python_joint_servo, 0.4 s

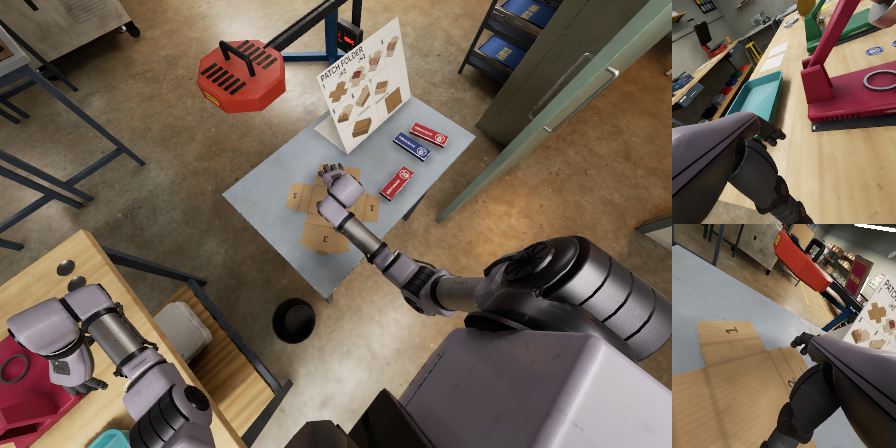R joints 4 2 92 -16 -64 27, 495 -334 55, -4 -4 -100, 91 -42 -2, 96, tips 15 -36 107, 29 132 105, 5 133 105, -19 133 102, -45 125 82. L joints 40 6 51 -26 -100 117, 574 429 137, 15 -3 -99, 52 -85 10, 96, tips 15 12 123, 26 -105 124, 5 -106 125, -16 -106 122, -40 -102 103. Torso joints 652. Base. Camera 199 -40 839, 25 -26 -93, -72 -69 0
right.servo_j([0.064, 0.038, 1.604, -0.284, -1.118, 0.470])
right.gripper.move(0.096)
right.move_thumb(0.015, -0.036, 0.107)
right.move_index(0.029, 0.132, 0.105)
right.move_middle(0.005, 0.133, 0.105)
right.move_ring(-0.019, 0.133, 0.102)
right.move_little(-0.045, 0.125, 0.082)
left.servo_j([0.700, 0.109, 0.886, -0.446, -1.750, 2.041])
left.gripper.move(0.096)
left.move_thumb(0.015, 0.012, 0.123)
left.move_index(0.026, -0.105, 0.124)
left.move_middle(0.005, -0.106, 0.125)
left.move_ring(-0.016, -0.106, 0.122)
left.move_little(-0.040, -0.102, 0.103)
torso.move(0.652)
base.move(0.000, 0.000, 0.000)

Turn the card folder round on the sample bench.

right.servo_j([0.061, 0.033, 1.586, -0.287, -1.080, 0.453])
right.move_thumb(0.015, -0.038, 0.106)
right.move_ring(-0.019, 0.133, 0.101)
